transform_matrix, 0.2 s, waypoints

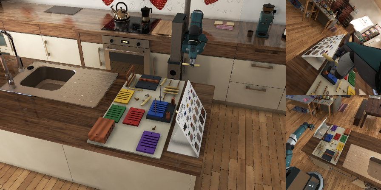R 143 -725 331, 1 0 -100, 6 -100 0, 1, tips 18 34 106, 19 56 108, 7 45 63. Base. Camera 305 -2289 1227, -25 76 -59, 95 30 -2
matrix: 0.998 0.063 0.012 0.143 0.063 -0.998 -0.001 -0.725 0.012 0.002 -1.000 0.331; gripper: 0.001; thumb: 0.018 0.034 0.106; index: 0.019 0.056 0.108; middle: 0.007 0.045 0.063
base: 0.000 0.000 0.000

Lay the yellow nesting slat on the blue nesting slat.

matrix: 0.998 0.062 0.018 0.136 0.062 -0.998 -0.009 -0.726 0.017 0.010 -1.000 0.332; gripper: 0.000; thumb: 0.019 0.039 0.104; index: 0.019 0.052 0.105
base: -0.048 0.002 -0.099
